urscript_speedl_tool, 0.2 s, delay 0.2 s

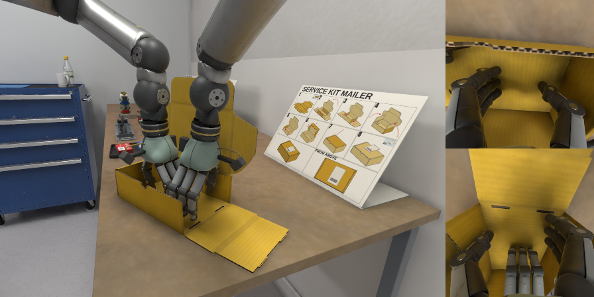R -48 275 485, -11 99 6, -45 1 -89, 89, tips 0 -56 145, 23 50 147, 0 50 147, -23 53 146. L -143 289 543, 4 100 2, -79 2 62, 64, tips 0 41 145, 23 -39 146, 0 -41 147, -23 -40 147. Base. Camera 310, 1 31 95, 100 -3 0

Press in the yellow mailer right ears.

speedl(in_tool([0.000, 0.000, 0.000, 0.00, 0.00, 0.00]), a=5) # right
rq_move(99) # right
set_thumb([0.000, 0.044, 0.004]) # right
set_index([0.000, -0.017, 0.000]) # right
set_middle([0.000, -0.022, 0.000]) # right
set_ring([0.000, -0.038, 0.002]) # right
speedl(in_tool([0.000, 0.000, 0.000, 0.00, 0.00, 0.00]), a=5) # left
rq_move(114) # left
set_thumb([0.000, 0.000, 0.000]) # left
set_index([0.000, 0.000, 0.000]) # left
set_middle([0.000, 0.000, 0.000]) # left
set_ring([0.000, 0.000, 0.000]) # left
set_base([0.000, 0.000, 0.00])
